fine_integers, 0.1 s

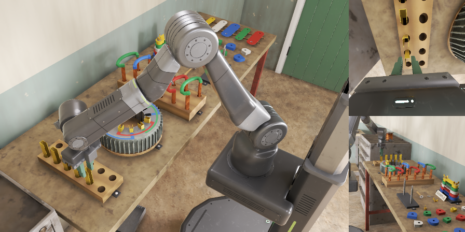R 463 392 95, 0 0 -100, 1 -100 0, 23. Base. Camera -65 776 891, 37 -64 -67, -84 -54 5
46297,39179,9532,-31402,-110,10,2316,0,0,0

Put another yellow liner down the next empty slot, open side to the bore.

46212,39137,9160,-31399,-85,-3,2018,2,11,1
